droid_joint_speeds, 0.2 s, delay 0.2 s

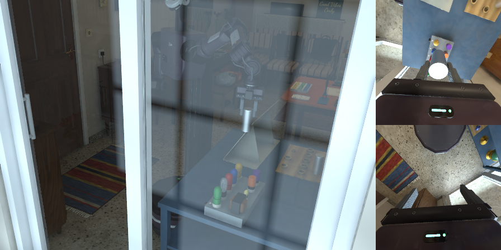R joints -2 2 -32 113 2 -110 30, 370 -45 127, 0 0 -100, 0 100 0, 110. L joints 19 128 -60 67 -72 46 90, 136 754 389, 0 0 -100, -67 74 0, 43. Torso joints 833. Base. Camera 1121 1850 961, -48 -78 -40, -86 51 3

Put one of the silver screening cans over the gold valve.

[-0.02, 0.01, 0.01, 0.03, 0.00, 0.00, 0.00, 0.00, 0.04, 0.03, -0.02, 0.04, 0.00, -0.01, 0.00, 0.69, 0.000, 0.001, 0.001, 0.00]
